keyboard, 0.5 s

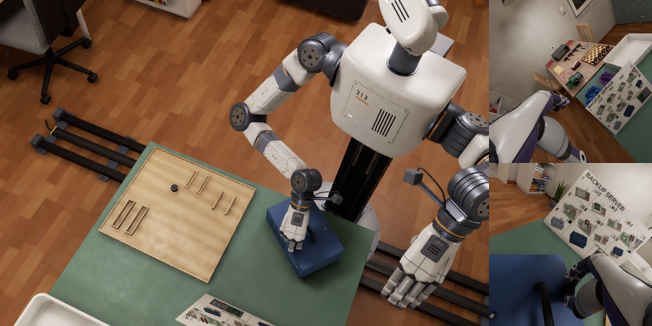R 198 1373 536, 0 100 -5, -27 -5 -96, 15, tips 11 32 123, 24 59 125, 5 64 126, -10 42 56, -22 42 51. L 336 884 285, 0 100 0, 62 0 79, 96, tips 15 12 123, 21 -106 124, 4 -106 125, -13 -107 122, -28 -104 102. Base. Camera 1487, 2 86 51, 100 -3 0

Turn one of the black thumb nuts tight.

R> d1 s1 e24 x15 thumb 1 -1 1 middle 0 -3 -1
